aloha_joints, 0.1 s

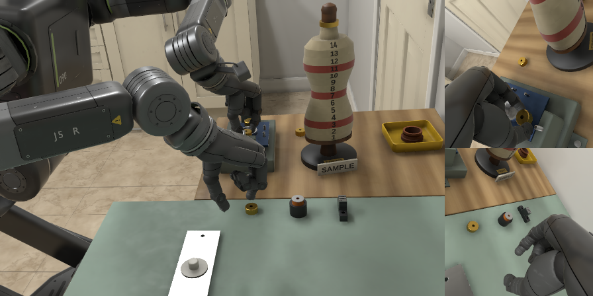R joints 116 80 -108 113 94 -50 -3, 473 -325 102, 0 0 -100, 82 57 0, 17, tips 15 24 124, 15 70 126, 7 43 74, -10 41 66, -22 39 60. L joints 103 -3 -98 90 71 -111 142, 466 -45 74, 0 0 -100, -62 -78 0, 9, tips 15 -29 124, 16 -61 125, 6 -44 63, -10 -42 56, -22 -41 51. Torso joints 184. Base. Camera 559 -919 518, -15 86 -48, 99 11 -10
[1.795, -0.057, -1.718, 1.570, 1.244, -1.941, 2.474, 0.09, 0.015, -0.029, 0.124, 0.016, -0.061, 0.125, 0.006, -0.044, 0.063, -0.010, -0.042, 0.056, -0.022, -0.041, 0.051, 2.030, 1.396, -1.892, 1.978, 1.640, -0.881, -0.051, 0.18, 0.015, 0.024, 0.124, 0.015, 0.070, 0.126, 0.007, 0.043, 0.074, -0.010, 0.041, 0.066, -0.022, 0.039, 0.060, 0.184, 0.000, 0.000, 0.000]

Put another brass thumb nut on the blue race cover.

[1.784, -0.056, -1.726, 1.572, 1.235, -1.935, 2.479, 0.00, 0.016, -0.042, 0.120, 0.017, -0.050, 0.122, 0.006, -0.044, 0.063, -0.011, -0.042, 0.056, -0.021, -0.041, 0.052, 2.030, 1.396, -1.892, 1.978, 1.640, -0.881, -0.051, 0.18, 0.015, 0.024, 0.124, 0.015, 0.069, 0.126, 0.006, 0.043, 0.074, -0.010, 0.041, 0.065, -0.021, 0.039, 0.060, 0.184, 0.000, 0.000, 0.000]
